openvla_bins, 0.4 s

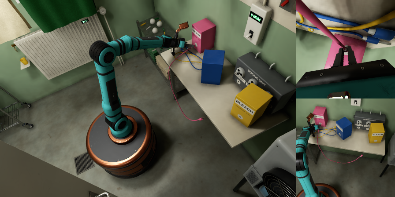R 342 -411 1495, 94 7 32, -28 -35 89, 14. Base. Camera 1888, -19 -56 -80

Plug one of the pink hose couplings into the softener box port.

135 124 129 107 138 126 0 128 128 128
